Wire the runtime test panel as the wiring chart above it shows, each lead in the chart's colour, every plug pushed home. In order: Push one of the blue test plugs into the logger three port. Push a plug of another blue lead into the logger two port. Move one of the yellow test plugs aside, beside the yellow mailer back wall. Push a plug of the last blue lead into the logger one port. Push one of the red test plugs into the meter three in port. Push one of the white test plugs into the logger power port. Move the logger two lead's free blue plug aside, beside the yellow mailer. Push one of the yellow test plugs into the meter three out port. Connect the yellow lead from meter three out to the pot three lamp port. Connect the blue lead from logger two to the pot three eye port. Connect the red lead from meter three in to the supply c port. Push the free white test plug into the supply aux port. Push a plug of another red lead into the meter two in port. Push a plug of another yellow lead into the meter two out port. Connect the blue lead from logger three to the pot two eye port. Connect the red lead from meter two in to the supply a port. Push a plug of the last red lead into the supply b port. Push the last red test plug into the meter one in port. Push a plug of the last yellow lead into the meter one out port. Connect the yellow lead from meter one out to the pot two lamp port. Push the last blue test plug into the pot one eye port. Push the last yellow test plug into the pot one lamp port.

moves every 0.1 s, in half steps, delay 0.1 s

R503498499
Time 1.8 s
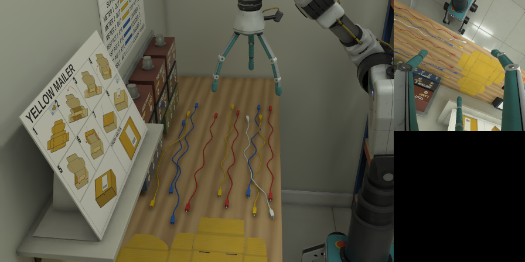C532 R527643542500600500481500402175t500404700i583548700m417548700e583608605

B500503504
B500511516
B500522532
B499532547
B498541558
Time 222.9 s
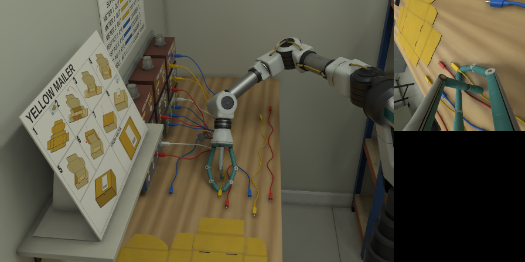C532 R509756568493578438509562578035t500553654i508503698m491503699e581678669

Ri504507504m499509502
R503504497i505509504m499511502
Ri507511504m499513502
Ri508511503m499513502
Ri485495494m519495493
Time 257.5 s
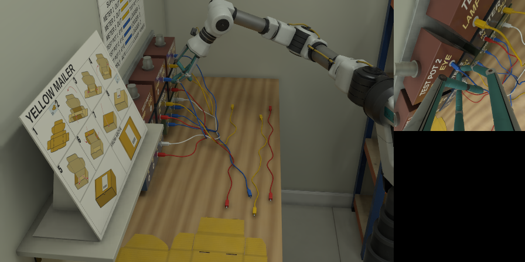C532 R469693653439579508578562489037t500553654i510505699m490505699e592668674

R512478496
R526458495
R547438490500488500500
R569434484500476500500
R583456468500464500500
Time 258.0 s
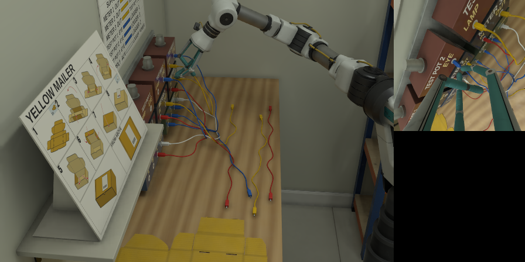C532 R475685651439579505578562493037t500553654i509505699m491505699e595668675

R590484451500458500500e564516523
R585516437500454500500e569522521
R578538427500452500500e566526517
R568550424500450500500
R565558422498450499500
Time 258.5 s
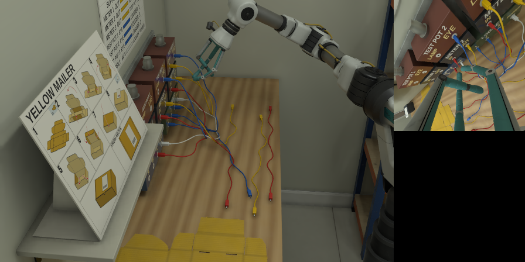C532 R492688638440578486576562519037t500553654i509505699m491505699e609672679

R557562421499452497500
R548566420499452497500
R539568416498452499500
R533570416498452499500
R525572415500452500500
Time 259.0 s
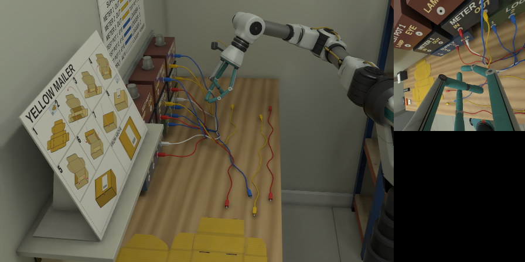C532 R502702620449579466565562544037t500553654i509505699m491505699e616674680

R518574415500452500500
R513574413500452500500
R513574413498452499500
R515574411498452499500
R519572413498452499500
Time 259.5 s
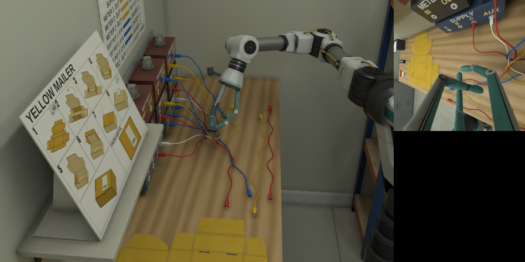C532 R507720599466579449544561566037t500553654i509505699m491505699e610673679

R523572413500452500500
R525570413499452502500
R530570413499452502500
R533570414500454500500
R534564419500458500500
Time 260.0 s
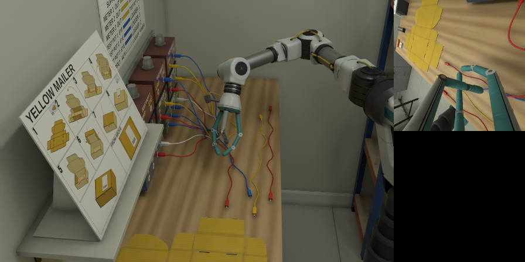C532 R512734582483579441522561576037t500553654i509505699m491505699e598673676

R531558426500466500500
R523540447500478500500
R515522467500488500500
hold
hold
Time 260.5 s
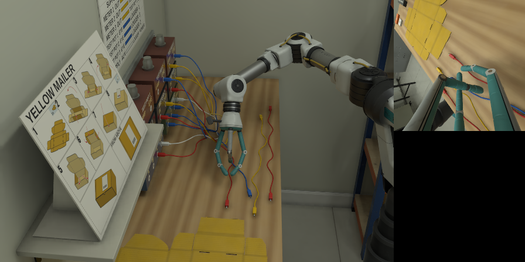C532 R517743572493579439509561579037t500553654i509505699m491505699e590674673

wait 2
R498514467
R492534437499498502500e450502478
R488548409
R486552409
R493550431
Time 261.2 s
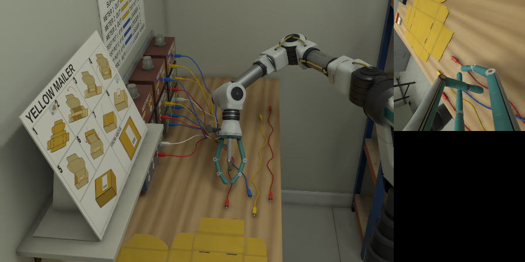C532 R515748561494579439508562578037t500553654i509505699m491505699e579675668

R499548459498500499500
R500534483
R502518494
hold
Ri501503502m499503502
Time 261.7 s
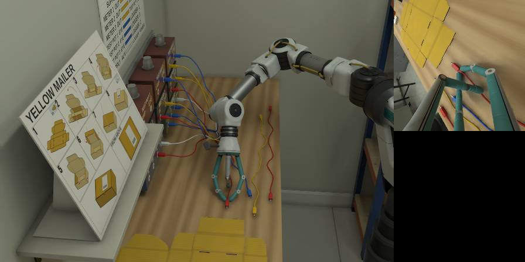C532 R514756554494578438508562578035t500553654i509503699m491503698e575677665

Ri502506502m499505503
Ri503508503m498507504
Ri503510503m497509504
R503504499502500501500i504511503m496510503
R503506499i504512502m495511502
